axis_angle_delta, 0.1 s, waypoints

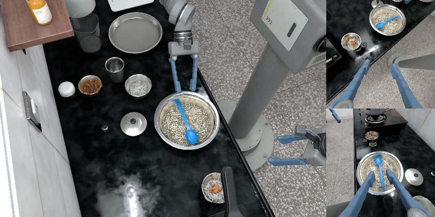R 497 44 1049, 23 68 -70, 97 -22 12, 36. L 346 384 1075, 27 -39 -88, -82 -57 0, 66. Camera 814 514 1941, -21 -42 -88, -91 42 1

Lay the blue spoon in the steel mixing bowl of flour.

done
